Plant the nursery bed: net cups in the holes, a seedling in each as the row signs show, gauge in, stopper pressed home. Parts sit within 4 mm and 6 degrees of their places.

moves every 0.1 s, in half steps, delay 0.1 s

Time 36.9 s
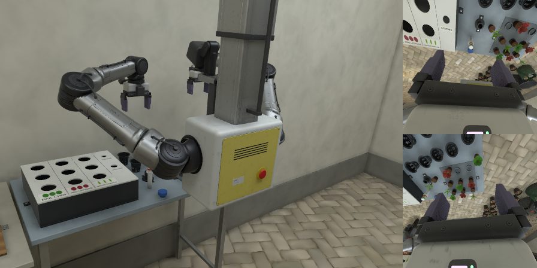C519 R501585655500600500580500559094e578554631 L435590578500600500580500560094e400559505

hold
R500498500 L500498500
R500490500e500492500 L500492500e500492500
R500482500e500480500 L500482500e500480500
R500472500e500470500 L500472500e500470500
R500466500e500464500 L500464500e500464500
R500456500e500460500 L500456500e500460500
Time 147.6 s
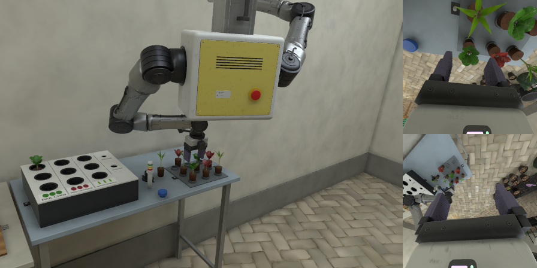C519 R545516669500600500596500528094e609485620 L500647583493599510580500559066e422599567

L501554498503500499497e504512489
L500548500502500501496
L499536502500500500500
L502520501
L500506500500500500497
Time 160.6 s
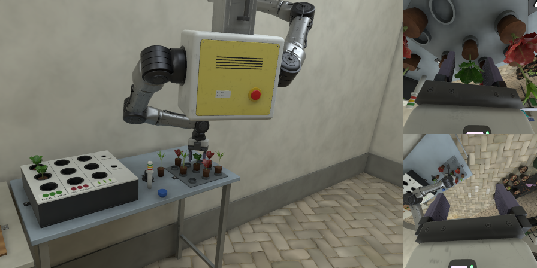C519 R545516669500600500596500528094e609485620 L504660608498599488599500485055e434593581

hold
L500500500500500500497
hold
L500500500500500500497
hold
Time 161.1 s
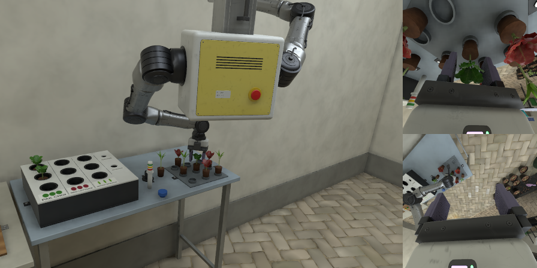C519 R545516669500600500596500528094e609485620 L504660608498599488599500485049e434593581

L500500500500500500497
hold
hold
L500500500500500500497
hold
hold
L500500500500500500497
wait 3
L500474500500500500497
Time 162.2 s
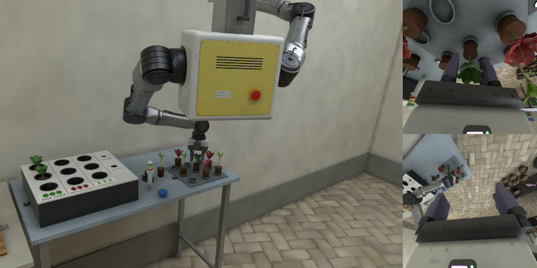C519 R545516669500600500596500528094e609485620 L504660608498599488599500485041e434593581

L500446500500500500496
L499418502500500500509
L497402501500500500497
L495390496500500500496e475452523
L486388491500500500509
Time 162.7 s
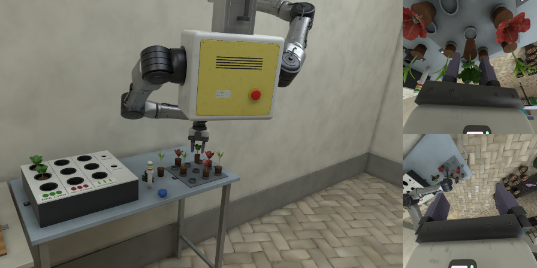C519 R545516669500600500596500528094e609485620 L504645608499599488599500485038e430587583

L469396478
L449410465497500501497
L428436451497500501496
L414462444500500500509
L406486437
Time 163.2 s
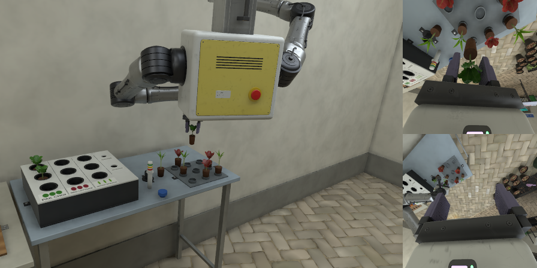C519 R545516669500600500596500528094e609485620 L495620602499599488599500485038e417576583

L404500436
L403508438
L403510438498500499509e413474410
L401510439
L401510439
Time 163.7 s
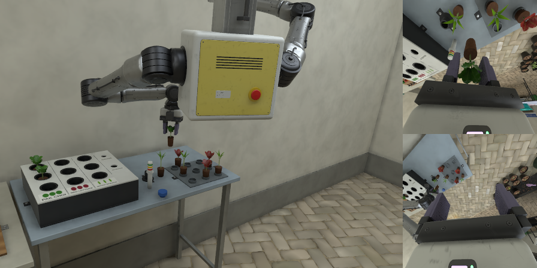C519 R545516669500600500596500528094e609485620 L470619585499599488599499485038e393572563

L403510440
L403508440
L403508440
L403508438
L405508439
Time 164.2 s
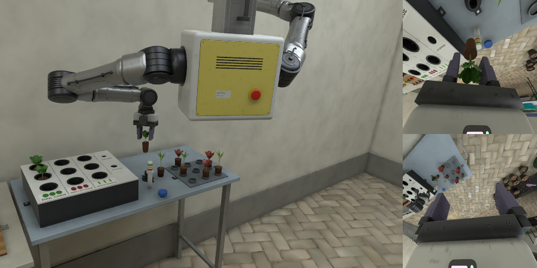C519 R545516669500600500596500528094e609485620 L444621569499599488599499485038e376561532

L403508438
L403508438502500501500
L404508436
L406508435
L407508433
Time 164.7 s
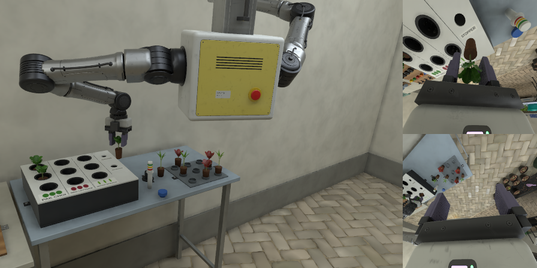C519 R545516669500600500596500528094e609485620 L419624553499599489599499485038e372544500

L407508433
L408508431e524444428
L410508430e526450433
L413508429e526456444
L414508425e526458450
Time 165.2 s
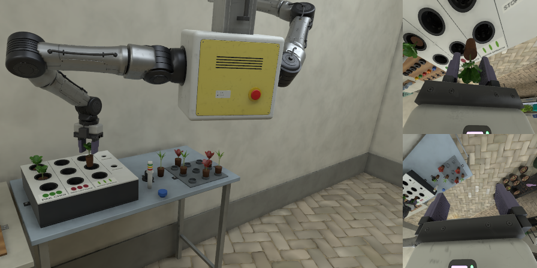C519 R545516669500600500596500528094e609485620 L395626535499599489599499485038e377528479

L415508423
L422508426
L431510431
L444514444
L458516457
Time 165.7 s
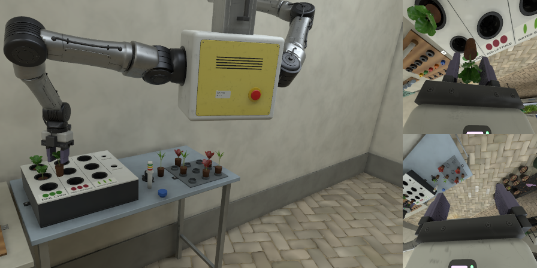C519 R545516669500600500596500528094e609485620 L374628515499599489599499485038e383519470

L475518474
L489516488
L499510497
hold
hold
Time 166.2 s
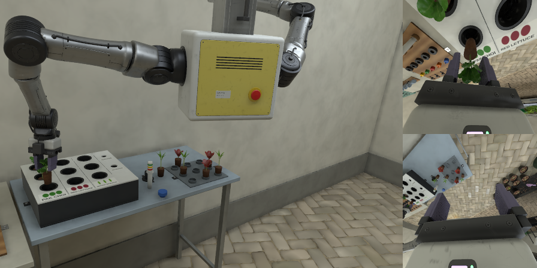C519 R545516669500600500596500528094e609485620 L368632509499599489599499485038e383519470

L500500500
L500504500
L500522500
L499544502
L499560502
L501564503499500502500
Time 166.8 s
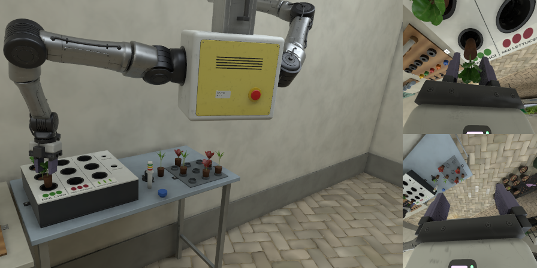C519 R545516669500600500596500528094e609485620 L368637509499599489599499485038e381522472

L500554500
L500540500500500500524
L501520498
L500506500
L500500500
